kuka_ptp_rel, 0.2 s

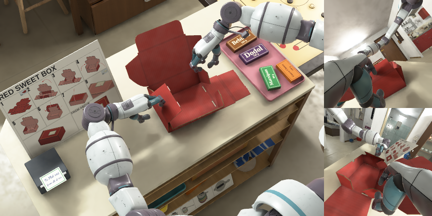R joints 91 35 -76 71 116 -67 -55, 780 -91 89, -19 13 -97, 13 99 11, 12, tips 24 35 133, 26 81 135, 8 54 93. L joints 62 34 -32 67 123 -86 -87, 733 175 74, -8 -65 -76, 9 75 -66, 35, tips 24 -20 139, 23 -96 141, 8 -54 93. Torso joints 486. Base. Camera -32 662 1627, 42 -29 -86, -55 -84 1

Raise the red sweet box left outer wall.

R: PTP_REL {A1 -0.18, A2 -0.83, A3 -1.04, A4 -1.93, A5 1.17, A6 -0.22, A7 -1.09}
R: GRIP(7.5)
R: SET_index({index_x 0.0, index_y -2.2, index_z -0.1})
L: GRIP(34.6)
L: SET_index({index_x -0.1, index_y -0.2, index_z -1.2})
